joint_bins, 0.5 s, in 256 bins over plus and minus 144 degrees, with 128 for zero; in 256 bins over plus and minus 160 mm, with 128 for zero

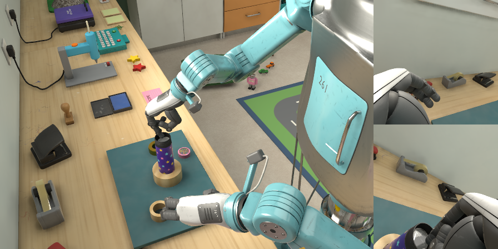R joints 38 26 -40 117 9 -104 61, 489 -184 926, 0 0 -100, 94 -34 0, 0, tips 21 44 80, 17 50 125, 6 44 74. L joints 16 28 -18 124 41 -61 58, 467 93 977, 7 -77 -64, -100 -8 0, 60, tips 15 -10 125, 21 -85 126, 4 -85 125. Torso joints 332. Base. Camera 523 552 1536, -11 -77 -62, -98 18 -6

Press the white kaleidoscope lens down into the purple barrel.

130 127 129 129 129 125 127 0 128 128 128 128 127 127 128 128 128 128 128 128 128 128 128 128 160 128 128 128 128 128 128 128 128 128 128 128 128 128
